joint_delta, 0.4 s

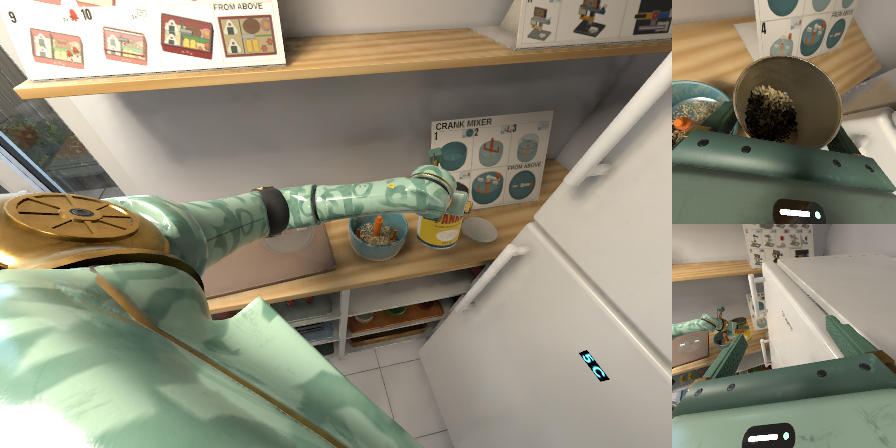R joints 28 74 33 135 -109 87 -19, 359 -307 611, 83 47 -29, 54 -80 25, 110. L joints 49 26 -56 96 40 -87 -85, 598 139 209, 74 -2 -68, 16 -97 19, 99. Torso joints 471. Base. Head 40 49. Camera 89 50 646, 50 42 -75, 64 -77 0

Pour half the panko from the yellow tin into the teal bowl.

R500499501500500500500500 L591409422230365716359491 B500500500
